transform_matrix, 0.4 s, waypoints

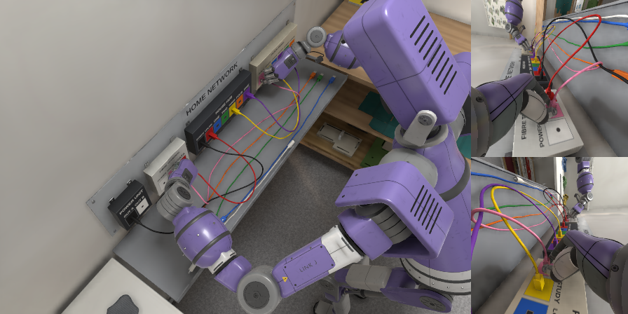R 621 -233 122, 74 17 -65, -20 98 2, 0, tips 19 41 121, 16 62 125, 6 45 62, -10 43 56. L 620 267 123, 74 -6 -67, 6 100 -2, 0, tips 19 -41 122, 16 -63 126, 7 -45 63, -10 -44 55. Base. Camera 99 631 1077, 35 -45 -82, -81 -58 -3
right matrix: -0.642 -0.204 0.739 0.621 -0.117 0.979 0.168 -0.233 -0.757 0.021 -0.653 0.122; gripper: 0.000; thumb: 0.019 0.041 0.121; index: 0.016 0.062 0.125; middle: 0.006 0.045 0.062; ring: -0.010 0.043 0.056
left matrix: -0.667 0.055 0.743 0.620 0.021 0.998 -0.056 0.267 -0.745 -0.022 -0.667 0.123; gripper: 0.000; thumb: 0.019 -0.041 0.122; index: 0.016 -0.063 0.126; middle: 0.007 -0.045 0.063; ring: -0.010 -0.044 0.055
base: 0.000 0.000 0.000

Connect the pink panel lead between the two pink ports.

right matrix: -0.640 -0.199 0.742 0.635 -0.113 0.980 0.165 -0.233 -0.760 0.022 -0.650 0.119; thumb: 0.022 0.077 0.099; index: 0.026 0.016 0.096
left matrix: -0.661 0.044 0.749 0.625 0.010 0.999 -0.050 0.265 -0.750 -0.025 -0.661 0.121; thumb: 0.022 -0.081 0.097; index: 0.026 -0.014 0.094
base: 0.000 0.000 -0.001
